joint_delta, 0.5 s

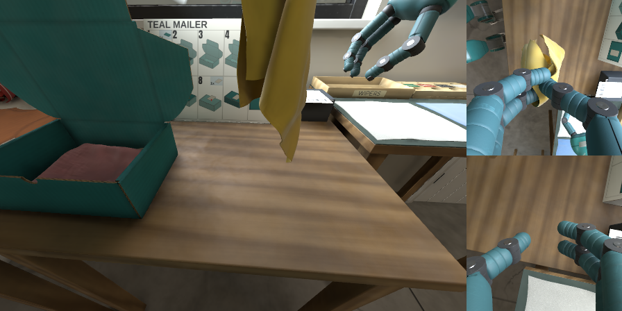R joints 63 88 -45 95 118 -77 22, 472 -330 183, 1 47 -88, 100 -3 -1, 28, tips 0 -23 146, 12 22 147, -12 22 147. L joints 143 26 -86 70 -52 95 58, 414 -101 406, 0 1 -100, 96 -29 0, 0, tips 0 3 142, 12 -2 144, -12 -8 145. Torso joints 447. Base. Head -12 38. Camera 190 -18 241, 77 -16 -61, -21 -98 0

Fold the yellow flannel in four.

R500500500500500500500499t500500500i500499500m500500500 Lt500487493i500510495m500515493 B500500500
